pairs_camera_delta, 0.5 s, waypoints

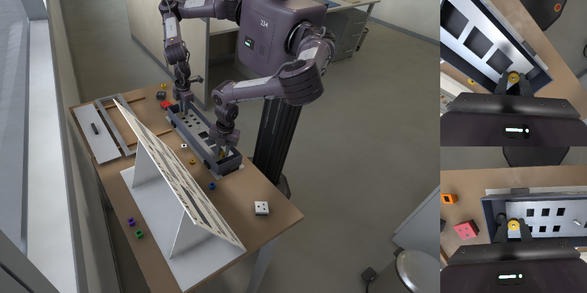R -172 -169 1295, -6 72 69, 60 58 -56, 24. L 10 26 1102, -6 72 69, 96 24 -17, 23. Base. Camera 830, 6 -73 -69

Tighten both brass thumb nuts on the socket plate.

R: position x=+0 y=+0 z=+1 rotation rx=-0.2 ry=+2.6 rz=+2.4 grip=-6 | L: position x=+0 y=+0 z=+0 rotation rx=-0.2 ry=+3.1 rz=+2.8 grip=-6 | base forward=+0 left=+0 turn_left=+0.0
